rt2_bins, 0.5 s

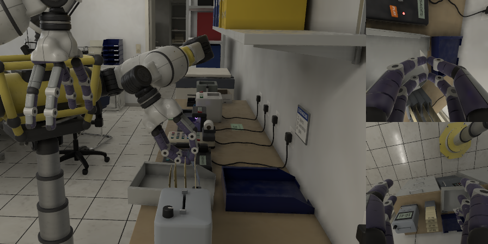R 628 -169 1180, 0 0 -100, -61 79 0, 202, tips 29 -117 235, 29 116 235, -29 116 235, -29 -116 235. L 726 261 967, 40 41 -82, 60 56 57, 0, tips 30 12 236, 29 -13 237, -29 -11 236, -29 12 237. Camera 1635 -585 1442, -72 64 -27, 66 75 1

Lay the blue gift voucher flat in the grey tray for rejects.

0 128 128 128 128 128 128 0 128 128 128 128 128 128 128 128 128 128 128 128 109 102 67 119 136 127 255 128 128 128 128 128 128 128 128 128 128 128 128
